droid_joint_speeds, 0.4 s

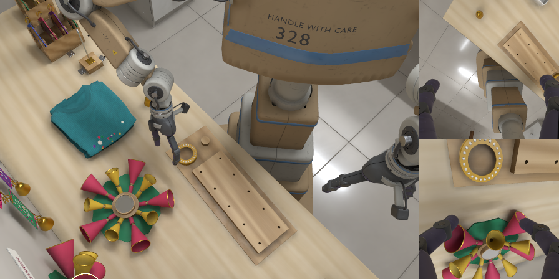R joints -21 69 -36 128 -16 -50 44, 214 -351 100, 36 5 -93, 69 66 30, 79, tips 0 -48 146, 0 48 146. L joints 124 2 -110 82 -76 36 -101, 399 91 426, 0 0 -100, 0 -100 0, 126, tips 0 75 146, 0 -74 147. Torso joints 633. Base. Camera 658 -201 1130, -43 -2 -90, -9 100 2

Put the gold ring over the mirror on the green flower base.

[-0.21, -0.45, -0.33, 0.02, 1.18, -0.38, -2.04, 0.37, 0.000, 0.000, 0.000, 0.000, 0.000, 0.000, 0.00, 0.00, 0.00, -0.01, 0.00, 0.00, 0.00, 0.00, 0.000, 0.000, 0.000, 0.000, 0.000, 0.000, 0.000, 0.000, 0.000, 0.000]
